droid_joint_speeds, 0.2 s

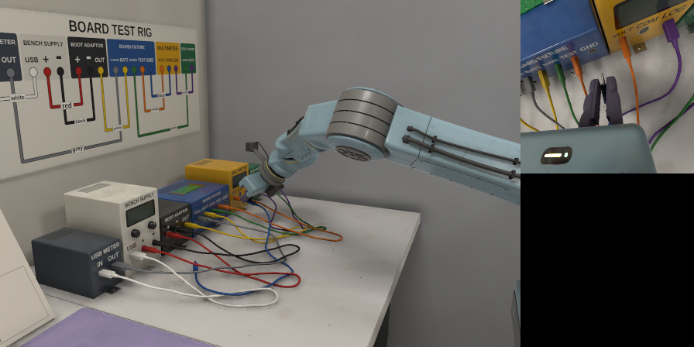R joints -19 70 -66 84 -53 -54 -59, 773 -169 65, 70 -11 -71, -15 -99 0, 9. Torso joints 462. Base. Camera 279 797 393, 42 -88 -24, -90 -43 0

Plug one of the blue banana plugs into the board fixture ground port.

[-0.15, 0.13, 0.01, 0.25, 0.17, 0.33, 0.01, 1.00, 0.000, 0.000, 0.000, 0.00]
